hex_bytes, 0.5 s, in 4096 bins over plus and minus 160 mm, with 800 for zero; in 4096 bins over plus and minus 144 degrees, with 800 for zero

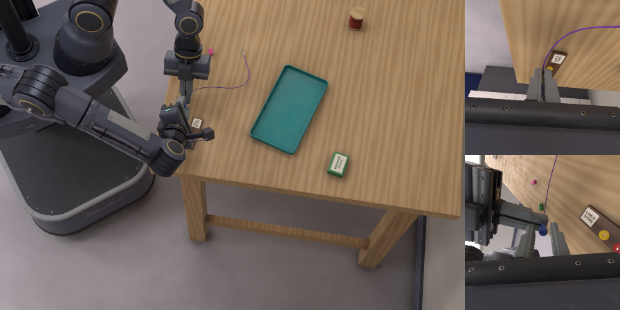R -106 1551 798, 12 50 86, 30 81 -51, 22. L -101 1562 827, -7 87 -49, 99 0 -14, 3. Camera 2438, 1 92 39, 100 -1 0

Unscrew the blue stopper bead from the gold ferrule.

7FE8048038027FD9CDFF2800800800800800800FF4
